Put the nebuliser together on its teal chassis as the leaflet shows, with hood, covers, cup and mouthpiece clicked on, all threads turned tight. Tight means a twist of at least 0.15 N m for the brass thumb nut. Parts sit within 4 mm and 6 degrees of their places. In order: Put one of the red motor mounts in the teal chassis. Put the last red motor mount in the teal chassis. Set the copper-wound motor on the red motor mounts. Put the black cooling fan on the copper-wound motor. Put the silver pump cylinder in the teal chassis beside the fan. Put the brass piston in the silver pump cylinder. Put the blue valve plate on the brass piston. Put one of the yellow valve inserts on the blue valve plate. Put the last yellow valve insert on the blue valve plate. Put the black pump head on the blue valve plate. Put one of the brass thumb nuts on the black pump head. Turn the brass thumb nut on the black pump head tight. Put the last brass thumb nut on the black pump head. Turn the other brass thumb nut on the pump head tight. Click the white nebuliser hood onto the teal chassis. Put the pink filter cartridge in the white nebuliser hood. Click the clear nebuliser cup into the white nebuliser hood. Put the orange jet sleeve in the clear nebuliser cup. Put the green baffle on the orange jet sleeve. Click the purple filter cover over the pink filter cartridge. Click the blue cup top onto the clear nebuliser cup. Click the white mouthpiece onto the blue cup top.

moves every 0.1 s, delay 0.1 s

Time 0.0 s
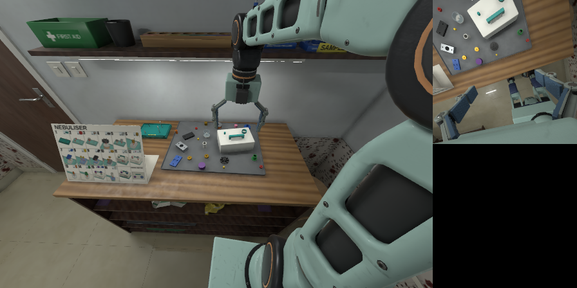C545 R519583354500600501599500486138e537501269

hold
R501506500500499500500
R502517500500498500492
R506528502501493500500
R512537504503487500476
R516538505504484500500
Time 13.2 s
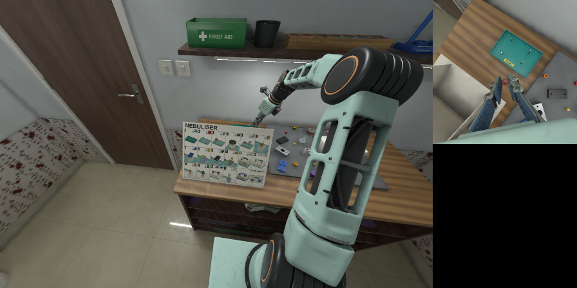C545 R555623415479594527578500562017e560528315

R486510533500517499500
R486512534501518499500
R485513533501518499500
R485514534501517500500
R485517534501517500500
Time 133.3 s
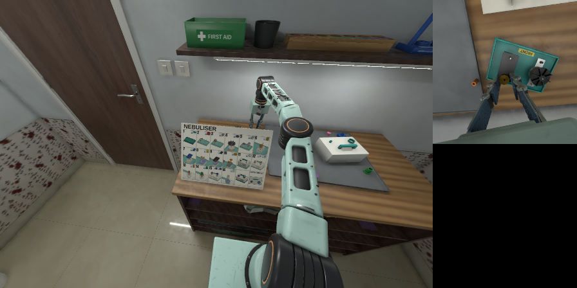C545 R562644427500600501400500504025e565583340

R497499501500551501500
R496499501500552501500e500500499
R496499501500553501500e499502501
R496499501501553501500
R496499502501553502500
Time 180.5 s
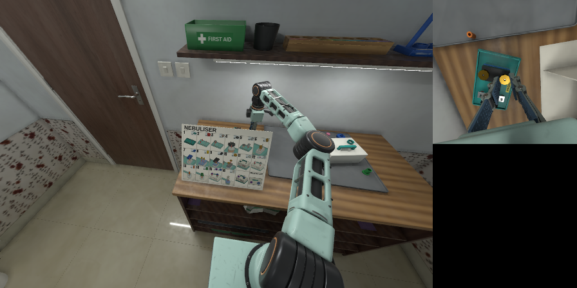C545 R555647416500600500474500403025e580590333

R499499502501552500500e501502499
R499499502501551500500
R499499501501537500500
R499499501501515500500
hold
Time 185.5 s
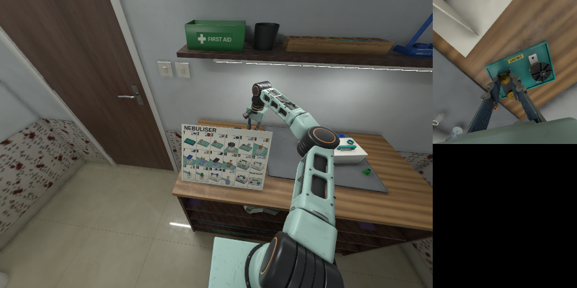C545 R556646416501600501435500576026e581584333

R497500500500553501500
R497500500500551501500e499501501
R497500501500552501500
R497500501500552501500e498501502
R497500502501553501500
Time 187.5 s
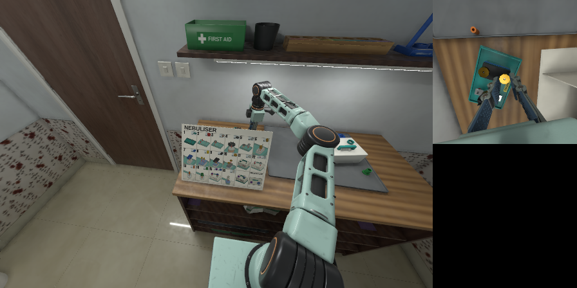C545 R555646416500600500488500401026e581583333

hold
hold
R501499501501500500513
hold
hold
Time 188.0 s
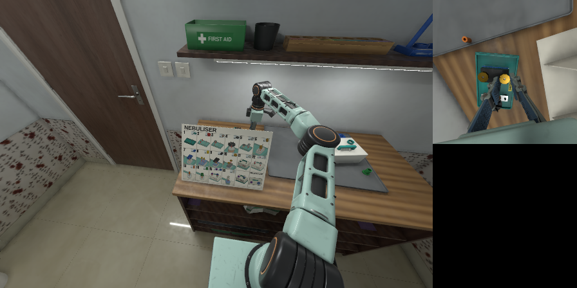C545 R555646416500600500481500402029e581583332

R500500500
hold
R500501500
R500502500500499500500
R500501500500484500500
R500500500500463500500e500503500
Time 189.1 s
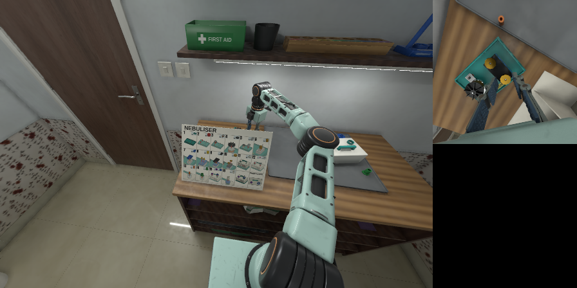C545 R555647416500600500570500429039e581584333

R500500500500448500500e499501501
R500500500500448499500
R500500500500448499500e500503499
R499499500500448500500
R500500500500449500500
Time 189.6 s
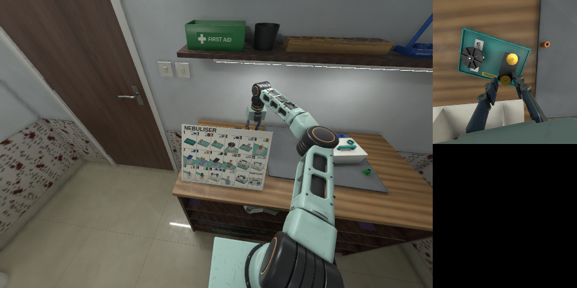C545 R555646416500600500598500521039e581585333

R501500501500448500500e500500499
R500500500500447500500
R500501500500447500500e501502499
R500500500500448500500
R500500500500448500500e500502500
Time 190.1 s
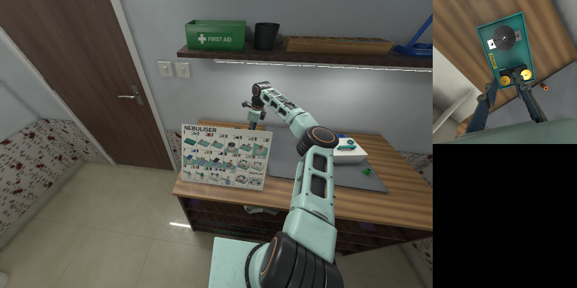C545 R555647416500600500536500593039e581584333

R500500500501448499500
R500500500501448499500e502501499
R500500500500449500500
R500500500500449500500e500501501
R500500500500448500500
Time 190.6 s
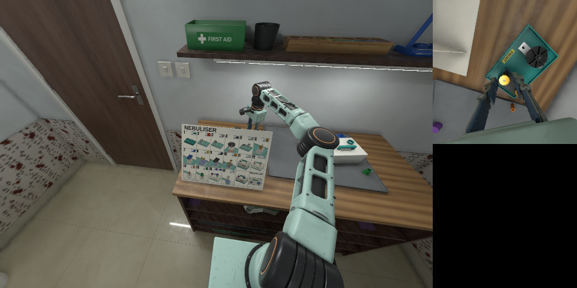C545 R555647416500600500442500581039e581585332

R500500500500448500500e500500500
R500500501500447499500
R500500500500447499500e500502500
R500499500500449500461
R500500500500465500500e501503499
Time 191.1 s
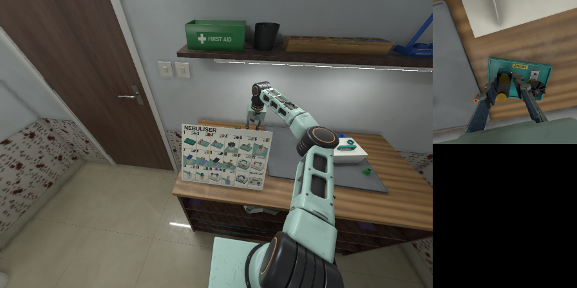C545 R555647416501600501400501495039e581585333

R500500500501486500500
R500501500500512500500e500506500
R499500500500535501500
R499500500500547501500e500501500
R499500500500550501500
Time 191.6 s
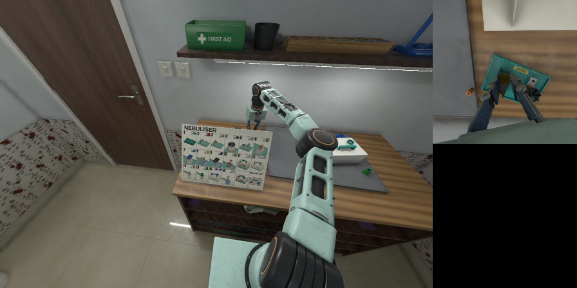C545 R555646416501600501400501508026e581586332

R499500500500550501500e500502500
R498500500500551501500
R498500500500551501500e499502501
R498500500500551501500
R498500501500550501500e499503500
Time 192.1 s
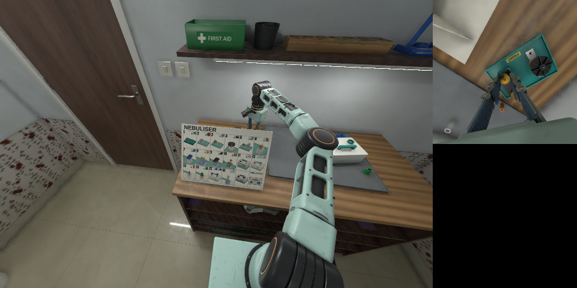C545 R556646416501600500449500586026e581586333

R497500501500551501500
R497500501501551501500
R497500501501551501500e501500500
R497500502501551501500
R497500502501551501500e499502502
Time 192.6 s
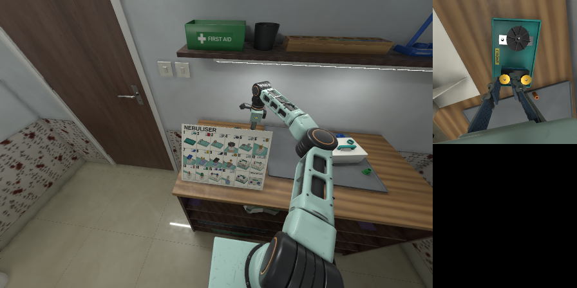C545 R556647416501600500542500591026e581587333

R497500502501550501500
R498500503501550501500e500501500
R498500503501550501500
R498500503501551501500e500503501
R498500503501551501500
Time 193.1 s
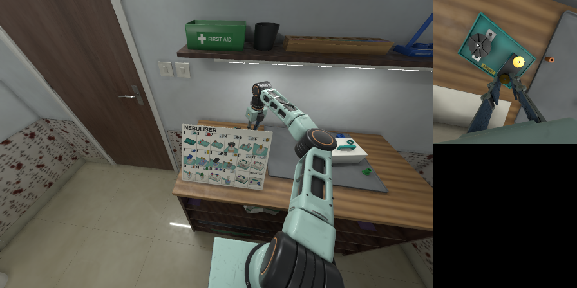C545 R556646416501600499598500517026e581587333

R498500503501551500500e500503499
R499500503501550500500
R499500503501550500500
R499500503501551500500e500502500
R500500503501551500500
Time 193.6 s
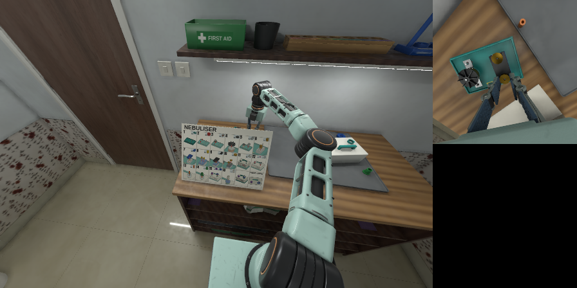C545 R555646416500600499570499429026e581587333

R500500503501551500500
R500500502501551500500e501500500
R500500502501551500500
R500500502501549500500e501504499
R500500502501535500500
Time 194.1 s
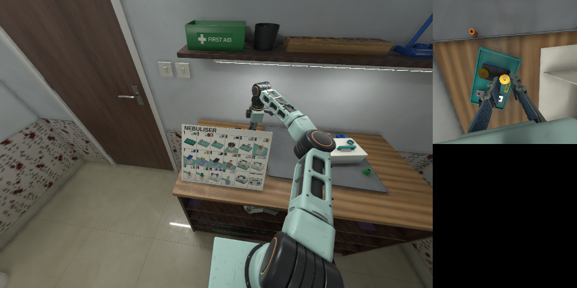C545 R555647416500600500482500402026e580589333

R500500501501515500500
hold
hold
R500500501501500500513
hold
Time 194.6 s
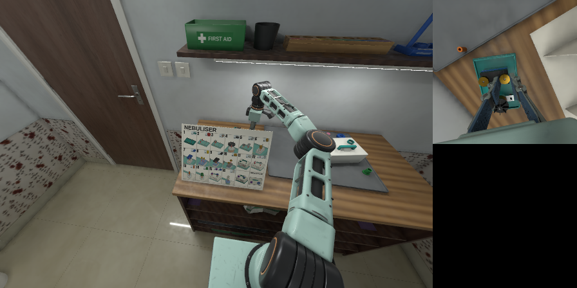C545 R555646416500600500460500408026e581588333

hold
hold
R501500500500499500500
R501500500500484500500
R500500500500464500500
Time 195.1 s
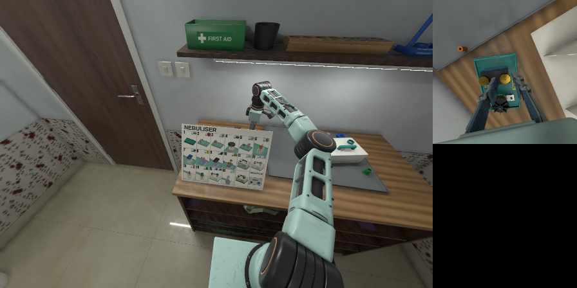C545 R555646416500600501464501407039e581588333

R500499500500452500500e499500501
R500499500500449500500
R500501500500449500500e499500501
R500500500500449499500
R500500500500450499500e500499499
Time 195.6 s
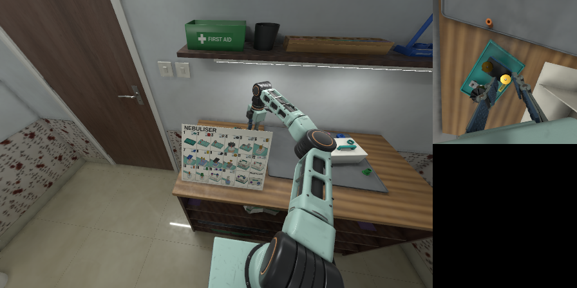C545 R555646416500600500552500414039e581587333

R500500500500450500500
R500501500500450500500e500502500
R500500500500449500500
R500500499500450500500
R500499500500449500500e500500499
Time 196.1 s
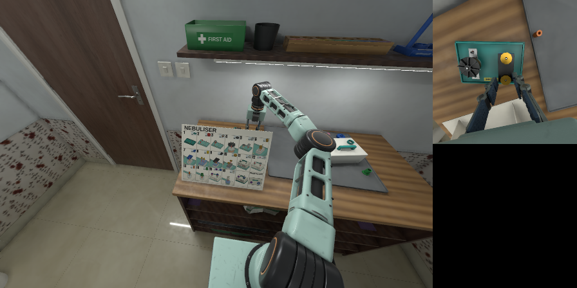C545 R555647416500600500600500494039e581587333

R500500500500449500500
R499500500500449499500e500500499
R500499500500450499500
R500500500500450500500e500499500
R500500501500449500500
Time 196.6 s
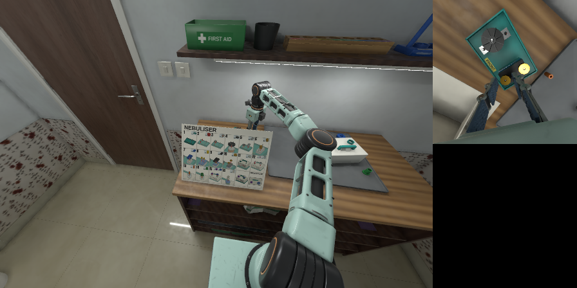C545 R555646416501600500569500572039e581586333

R500500500500450500500e501500499
R500500500500449500500
R500501500500450500500e500502500
R500500500501449500500
R500499500501450500500e503500498
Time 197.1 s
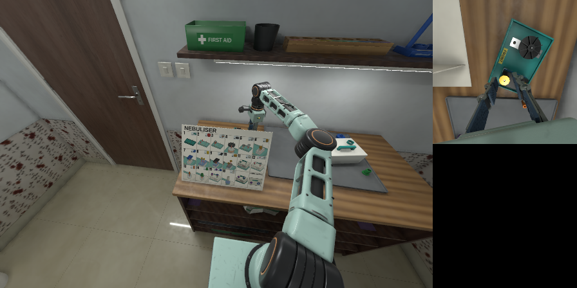C545 R555646416500600500470500595039e581586333

R501499500500450499500
R500501500500449499500e500501500
R500500501500450500500
R500500500500450500500e501501499
R500500500500449500500
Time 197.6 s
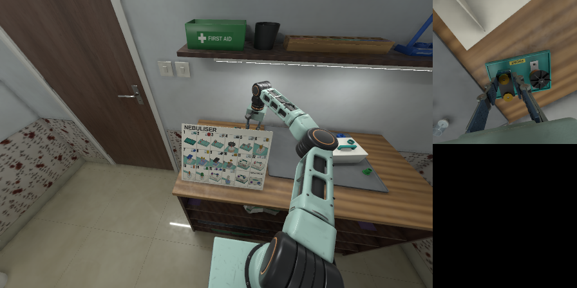C545 R555646416500600501404500529039e581586333

R500501500500452500461
R500500500500469500500
hold
R499500500500512500500
R499500500500533500500
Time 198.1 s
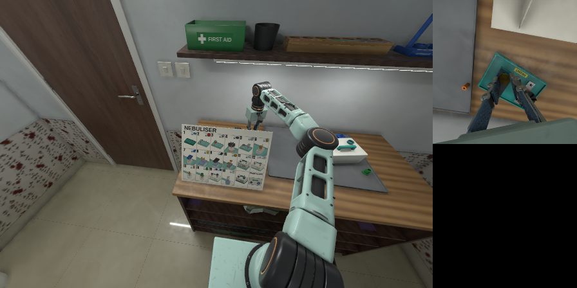C545 R555647416500600500403500475026e581585333

R499500500500545500500e500500499
R499500500500551500500
R499500500500553500500e500499499
R498500500500552500500
R498500500500552500500e500502499
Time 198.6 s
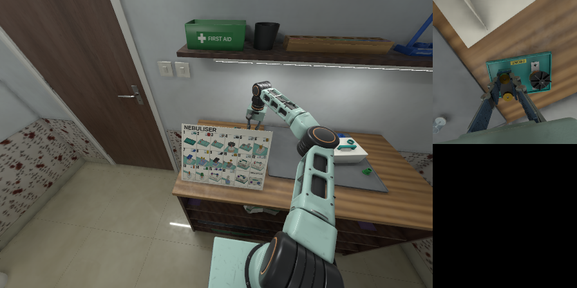C545 R556646416501600500420500560026e581584333

R498500500500552501500
R498500500500552501500e499500501
R497500501500552501500
R497500501500552500500e498502501
R497500501500552500500
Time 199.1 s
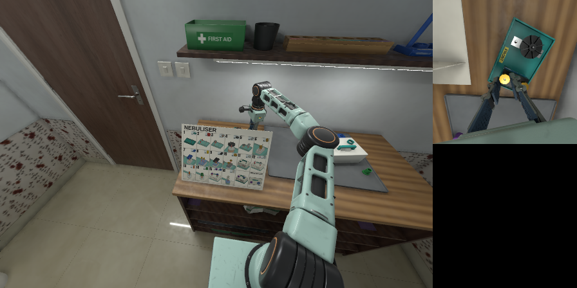C545 R556646416501600500505500600026e581585333

R497499502501552501500
R497499502501552501500e499501501
R497499502501551501500
R498499502501552501500
R498499503501552501500e500499500
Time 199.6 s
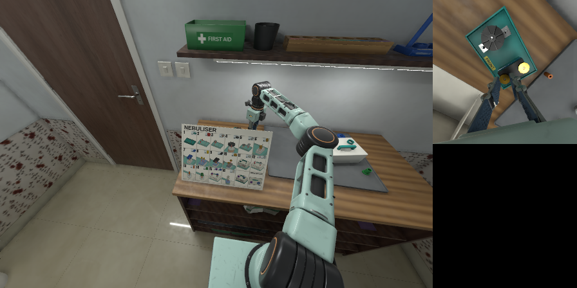C545 R556646416501600499586500551026e581584333

R498499503501552501500
R498499503501552500500e500503500
R499499503501552500500
R499499503501552500500
R499499503501552500500e501499498
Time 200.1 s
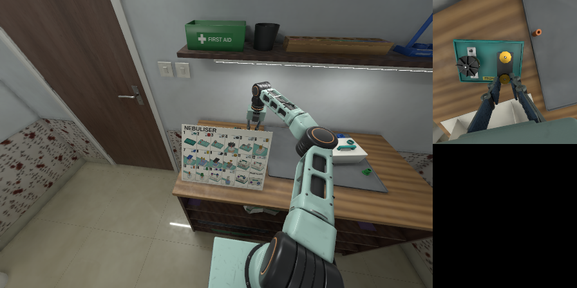C545 R555647416500600499590499456026e581584333

R499499503501552500500
R500499502501552500500e502500499
R500499502501536500500
R500499502501516500500
hold
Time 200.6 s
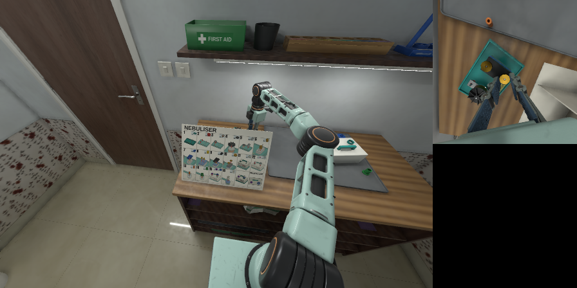C545 R555647416500600499533500405026e581584333

hold
R500499502501500500513
hold
hold
hold
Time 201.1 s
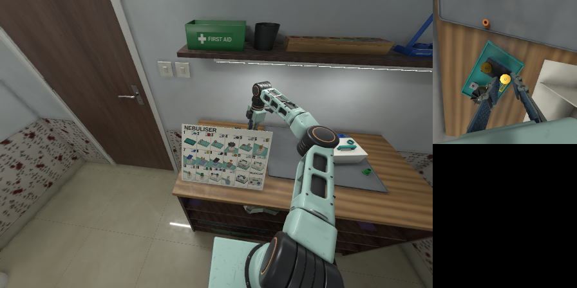C545 R555646416500600500529500404037e581584333

hold
R500501500
R500501500500493500500
R500501500500474500500
R500500500500457500500e499502501
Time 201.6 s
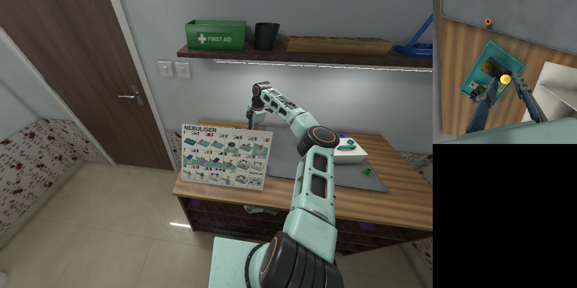C545 R555647416500600500546500411039e581584333

R500500500500451500500
R500501500500450500500e500501499
R500500500501450499500
R500500500500450499500e499501500
R501499500500450500500
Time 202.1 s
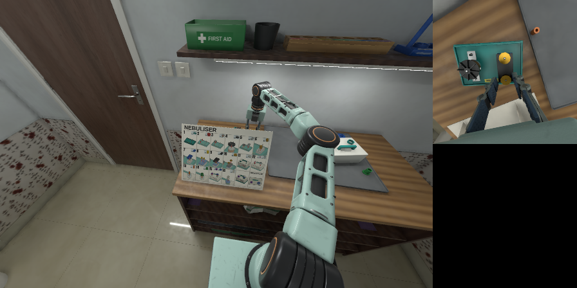C545 R555646416500600500599500485039e581584333

R500500500500449500500e500503501
R500500500500450500500
R499501500500450500500
R500500500500450499500e500501499
R500499500500455499500
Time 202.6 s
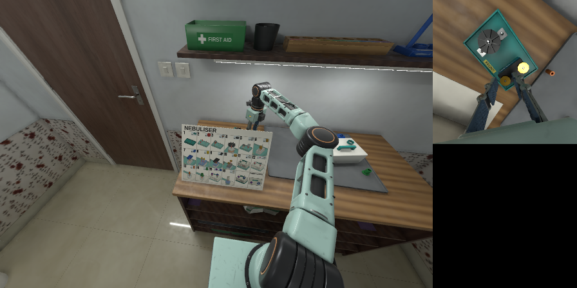C545 R555647416501600500568500574039e581585333

R500500500500476500500
R500500500500493500500
hold
R500500500500500500461
hold
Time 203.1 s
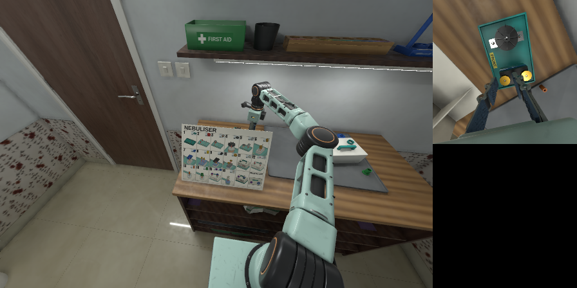C545 R555647416501600500550500587037e581584333

hold
hold
hold
hold
R500500501500507500500
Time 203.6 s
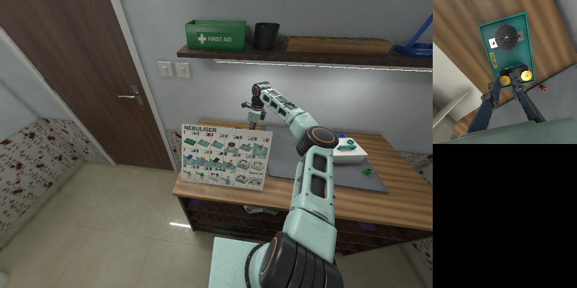C545 R555647416501600500550500587025e581584333

R500500501500527500500e500501499
R500500501500545500500
R500500500500551500500e500500500
R500500500500552500500
R500500500500554500500e501502499
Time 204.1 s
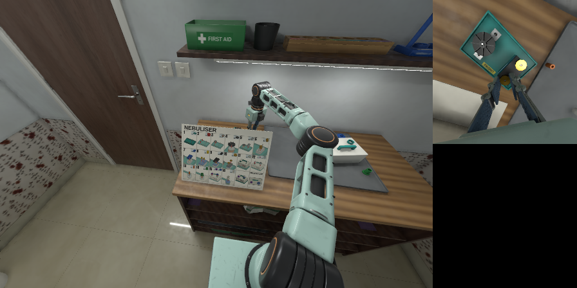C545 R555647416501600500596500529025e581584333

R499500500500548500500
R499500500500527501500
hold
hold
R499500500500514500500
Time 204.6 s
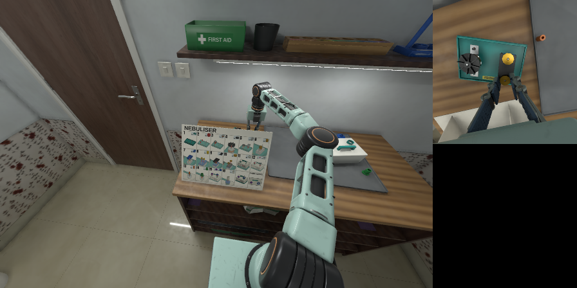C545 R555647416500600500599500485026e581585333

R499500500500526500500e500501500
R498499499500519500500
hold
R498499500500502501500
hold
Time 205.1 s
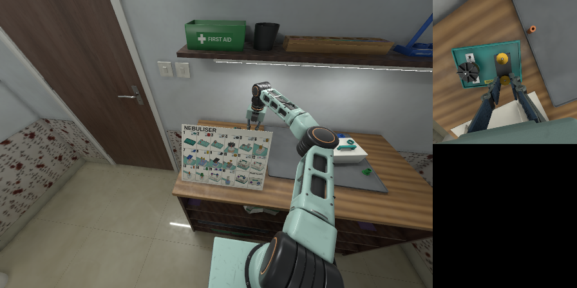C545 R556647416501600500592499461025e581585333

R498499500500501501514
hold
hold
hold
R501499500
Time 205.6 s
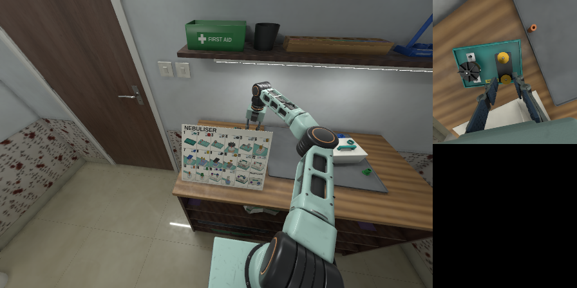C545 R555647416500600500592500461039e581585333

R501490500
R504480500501501499500
R514478497502503499500
R526481494504507498500e521491486
R539484492506510497500e530492479
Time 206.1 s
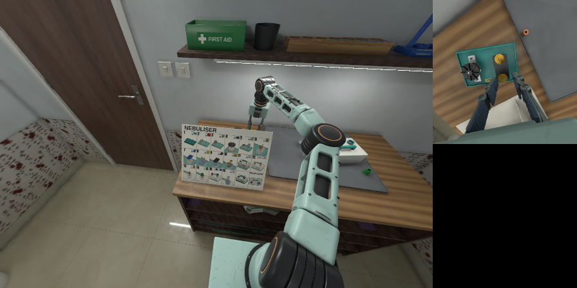C545 R561638415502600504590500456039e586579329

R547486491507512497500e533492475
R551488490507513496500e532493473
R551491489507513495500e529495473
R550492490507513495500e526495473
R550493490506513495497e522494474
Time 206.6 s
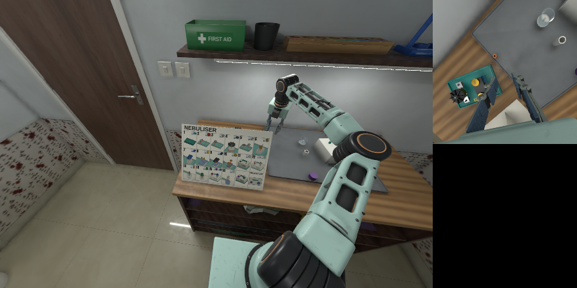C545 R588632409513598516576500436039e602576314

R551494489506513494500e519493476
R551495490506513493500e516496479
R552495490506514493500e515497478
R551496489506514493500e513497481
R551496489505513493500e510496484
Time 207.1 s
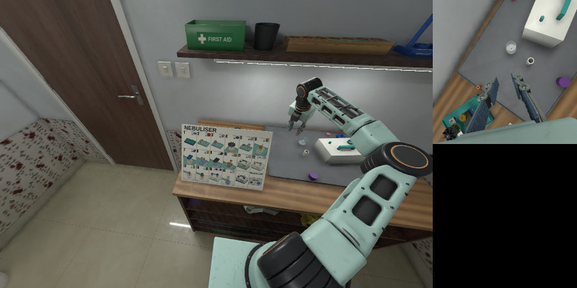C545 R617629403530593521557501418036e611574302

R551496490504513492500e507497487
R551497489504513492500e506497489
R551498489504513492500e506500488
R551498489504513491500e504500493
R551500489503514491500e502500496
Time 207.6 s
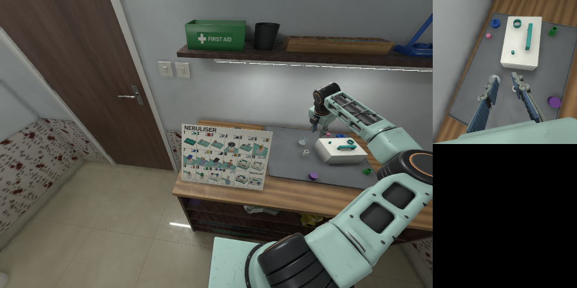C545 R642627397546587519537501407036e614573297

R552500489503514491500e501502499
R551501489502513491500e499503502
R550502489502513491500e498505505
R548503490502512491500e498509508
R541506491501510492500
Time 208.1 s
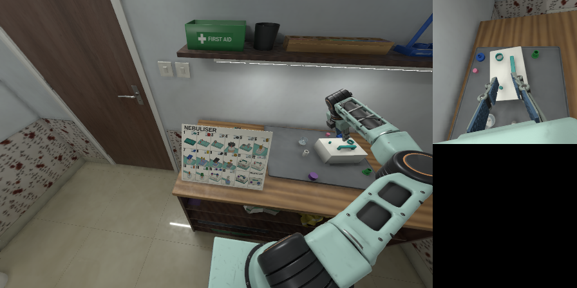C545 R673628389565576507510501401036e614576298

R529508494500508494500
R514506497
hold
R500500500501500499500
hold
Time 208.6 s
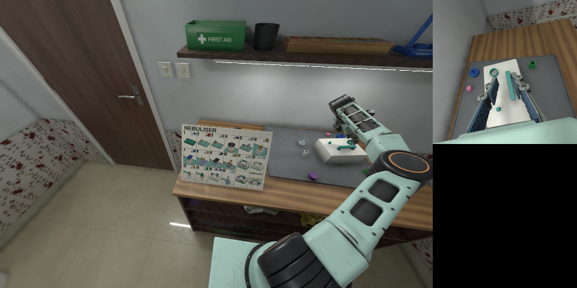C545 R681630387569572503503501400036e613578300

hold
R501511497499501500500
R502522494
R501524496
R500520499
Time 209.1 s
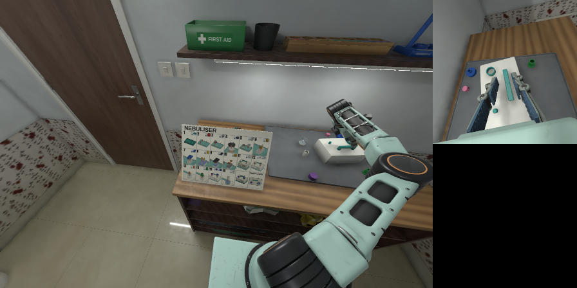C545 R682638386569572501502500400036e614581300

R499514500e501510502
R500510500
R500507500
R500504500
hold
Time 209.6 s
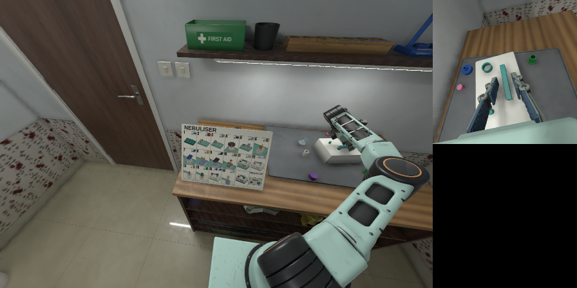C545 R682642386569572501502500400036e614583300

hold
R500500500500501500464
hold
hold
hold
